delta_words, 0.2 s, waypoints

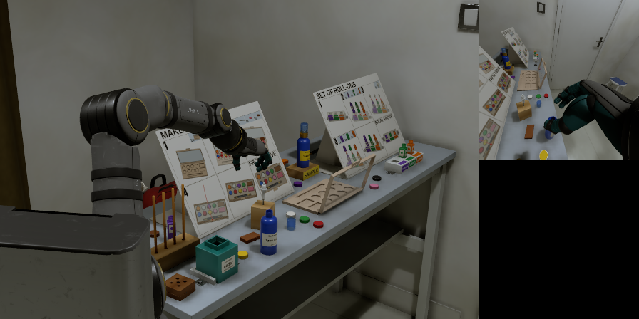R 22 499 1328, -13 83 55, 97 0 23, 35, tips 12 15 105, 18 63 106, 4 63 105. Base. Camera 739, 0 34 94, 100 0 0

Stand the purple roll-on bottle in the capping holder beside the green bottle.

R right 1 open 1t500500500i500500500m500500500 B503512492
